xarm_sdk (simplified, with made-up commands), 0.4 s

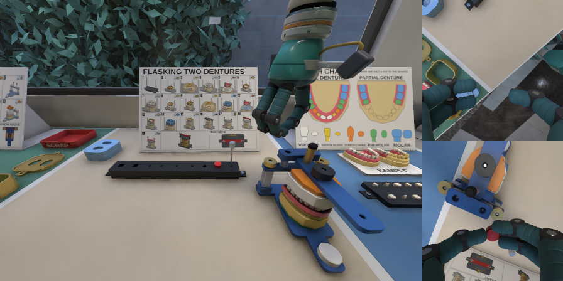R 447 -133 955, 1 0 -100, -51 86 0, 9, tips 0 -15 130, 12 7 131, -12 14 131. L 328 356 1040, 0 -1 -100, -74 -67 1, 39, tips 0 28 129, 12 -28 130, -12 -28 130. Base. Head 0 28. Camera 199 0 1069, 88 0 -47, 0 -100 0
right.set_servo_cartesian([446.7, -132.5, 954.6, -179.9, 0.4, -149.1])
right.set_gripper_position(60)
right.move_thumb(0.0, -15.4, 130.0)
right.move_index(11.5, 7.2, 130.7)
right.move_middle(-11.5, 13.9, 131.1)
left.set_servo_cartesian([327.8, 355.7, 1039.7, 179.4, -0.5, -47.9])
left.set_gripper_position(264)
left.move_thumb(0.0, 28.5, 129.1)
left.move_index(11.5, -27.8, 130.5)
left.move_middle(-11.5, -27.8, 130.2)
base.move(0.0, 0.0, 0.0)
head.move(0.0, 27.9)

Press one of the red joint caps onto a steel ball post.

right.set_servo_cartesian([437.1, -155.6, 933.7, -180.0, -0.3, -154.2])
right.set_gripper_position(0)
right.move_thumb(0.0, -5.5, 124.0)
right.move_index(11.5, 1.2, 127.7)
right.move_middle(-11.5, 2.9, 125.1)
left.set_servo_cartesian([327.9, 355.9, 1039.5, 179.5, -0.4, -47.9])
left.move_thumb(0.0, 28.7, 129.1)
left.move_index(11.5, -28.0, 130.4)
left.move_middle(-11.5, -27.9, 130.1)
base.move(-0.1, 0.1, 0.0)
